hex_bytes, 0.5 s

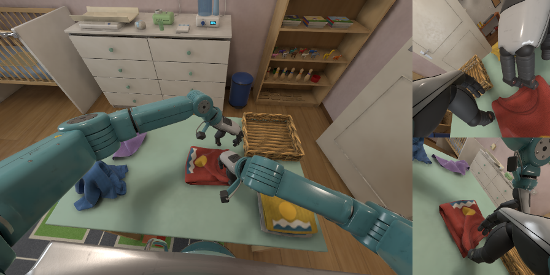R 70 504 235, 0 100 0, -33 0 94, 47, tips 15 16 125, 21 78 126, 4 78 125. L 83 505 364, 0 100 0, -100 0 -8, 46, tips 15 -16 124, 21 -77 126, 4 -78 125. Base. Camera 1374, 0 79 61, 100 0 0

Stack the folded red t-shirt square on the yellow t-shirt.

7ED8279317607C594482780080080080080080080080080082A7B29287557F8893852800800800800800800800800800800800800
